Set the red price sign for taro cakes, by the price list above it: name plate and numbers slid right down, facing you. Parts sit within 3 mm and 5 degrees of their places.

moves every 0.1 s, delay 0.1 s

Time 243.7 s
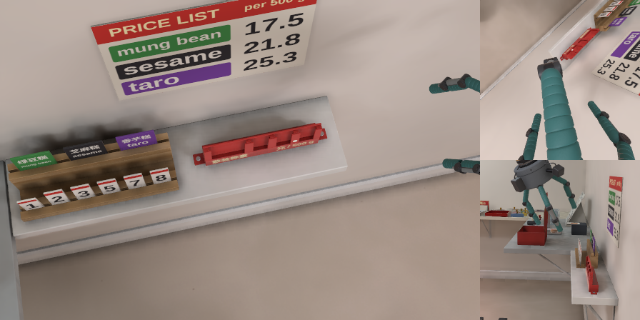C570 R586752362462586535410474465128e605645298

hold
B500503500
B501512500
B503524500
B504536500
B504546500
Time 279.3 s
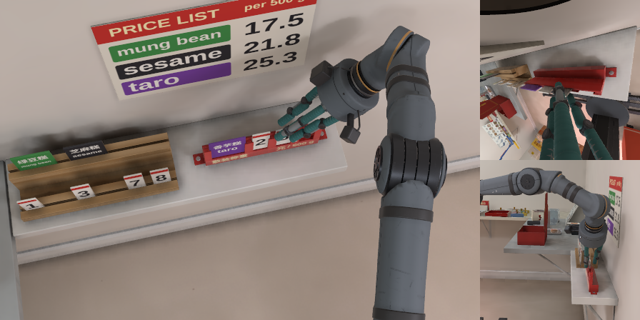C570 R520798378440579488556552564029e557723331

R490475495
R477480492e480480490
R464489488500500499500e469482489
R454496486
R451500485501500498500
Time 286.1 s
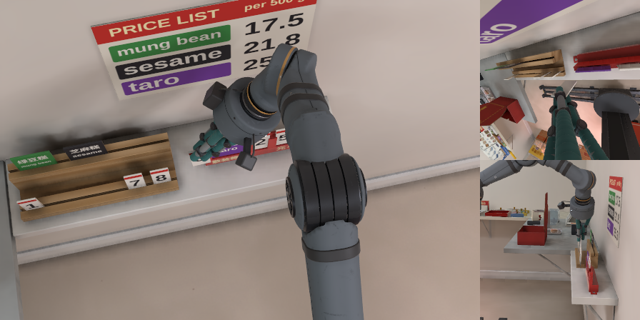C570 R484785362450586490562543566008e528700316

R552498514499500498500
R552499514
R550498514500500498500
R547498514
R540500513
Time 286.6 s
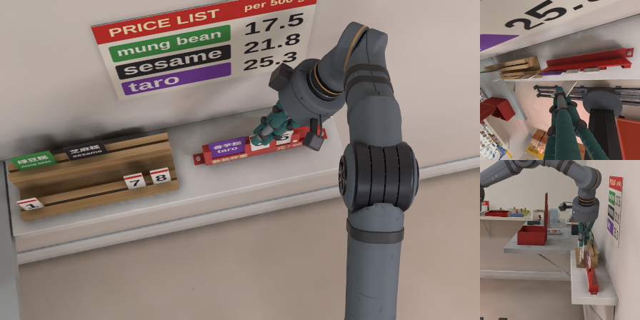C570 R509784369453588490563542565008e542703321

R534502513
R529503513500500499500
R525503513
R519503511
R514503508
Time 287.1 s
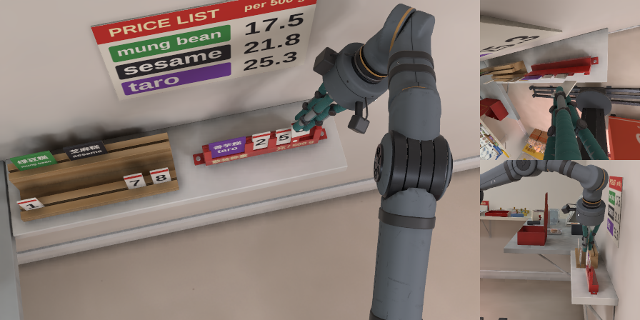C570 R527785376454588489564541566008e555710327

R507501504
hold
R499500500
hold
hold
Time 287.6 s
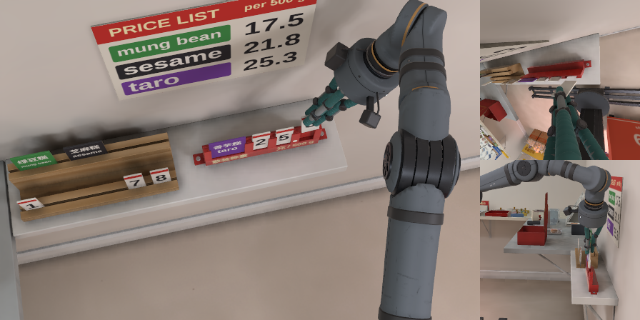C570 R531786379454588490564541566008e558714328

R499503502
R498505504501501500500
R499506504
R500504503
R500502503
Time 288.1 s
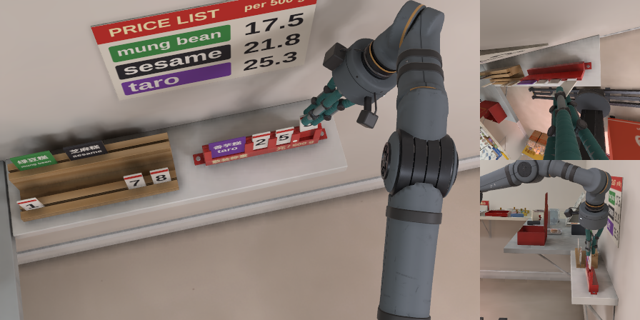C570 R530788380454588490564540565008e558715329

R499501503
R499502502
R499503501
R498502501
R498502500
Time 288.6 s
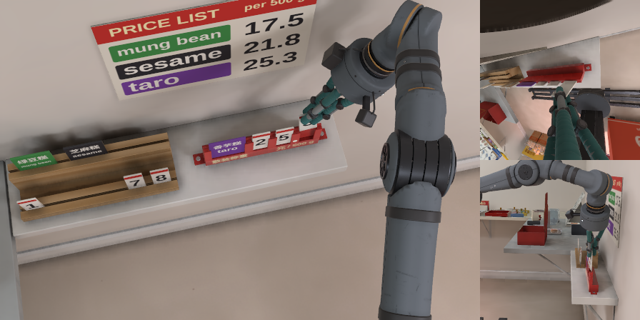C570 R530789381454588490564540565008e558717330

R500504501500500503500
R503507501499500507500
R504511501499500508500
R504513501499500506500
R502514500499500503500
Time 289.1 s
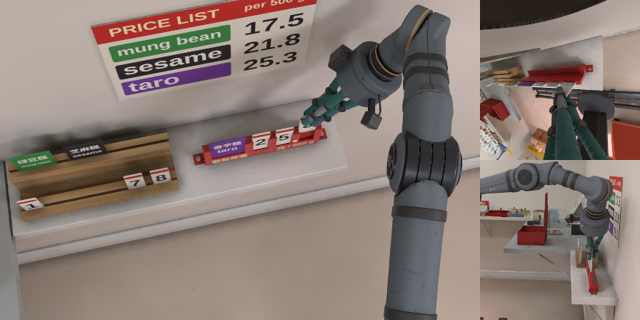C570 R531793381447584489560547565008e563723331

R501515500
R501515500
R500513500
R500509500
R500506500
